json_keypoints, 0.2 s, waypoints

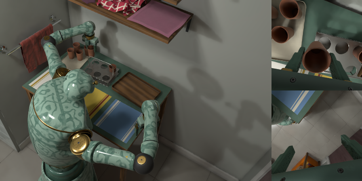R 468 -201 216, 0 0 -100, 100 1 0, 110. L 380 615 168, 6 6 -100, 66 -75 -1, 55. Base. Camera 23 -884 1455, 30 59 -75, 92 -37 8
{"right": {"points": [467.9, -201.0, 335.7, 403.0, -201.0, 215.6, 533.0, -200.1, 215.8]}, "left": {"points": [372.4, 607.2, 287.9, 404.4, 586.6, 168.0, 354.7, 642.9, 168.6]}, "base": [0.0, 0.0, 0.000]}

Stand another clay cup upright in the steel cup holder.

{"right": {"points": [468.1, -201.2, 336.2, 403.1, -200.7, 216.2, 533.1, -200.8, 216.2]}, "left": {"points": [410.1, 568.9, 286.7, 439.3, 550.7, 167.1, 396.0, 600.3, 167.1]}, "base": [0.4, -0.2, 0.000]}
